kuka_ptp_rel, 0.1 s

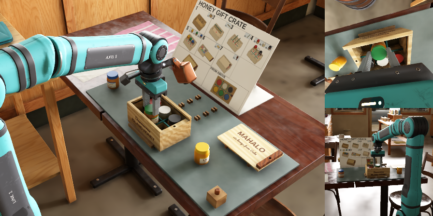R joints 6 -6 117 0 70 13, 568 -56 113, -1 0 -100, 33 94 -1, 42. Camera -256 -649 934, 65 43 -63, 56 -83 1

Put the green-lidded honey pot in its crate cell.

PTP_REL {A1 -0.01, A2 0.19, A3 0.51, A4 0.00, A5 -0.70, A6 0.02}
GRIP(31.9)
